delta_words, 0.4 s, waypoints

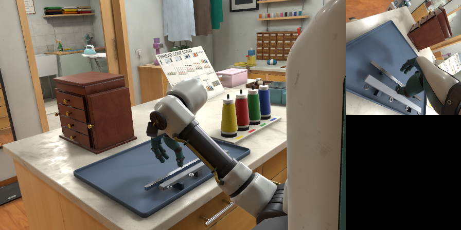R -28 355 757, 19 97 18, -70 0 71, 44, tips 15 17 124, 24 77 126, 7 77 125, -10 40 66, -21 39 60. Base. Camera 416, -2 29 96, 100 7 0

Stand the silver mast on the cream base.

R down 3 away 1 close 22t500512500i500487500m500488500r500500500l501500499 B500500500
